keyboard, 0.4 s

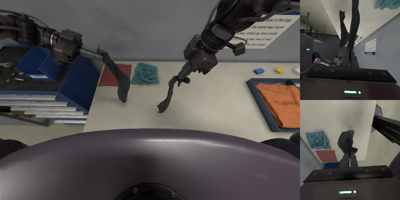R 123 296 257, -29 96 0, 0 0 -100, 3. L -193 270 325, 90 44 0, -1 2 100, 4. Base. Head 0 63. Camera 715, 0 89 45, 100 0 0

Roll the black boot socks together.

R> z2 L> z2
